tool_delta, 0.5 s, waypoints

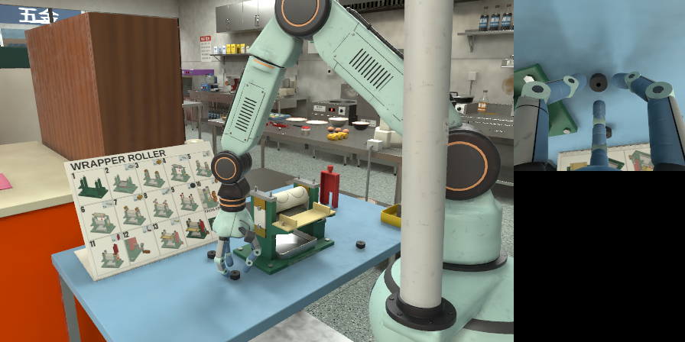R -56 467 817, 0 100 0, -100 0 7, 38, tips 0 -27 147, 23 13 147, -24 13 147. Base. Camera 501, 0 27 96, 100 0 0

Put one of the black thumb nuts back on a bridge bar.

R500499517500500500498t500503500i498499500m503498500 B500500500
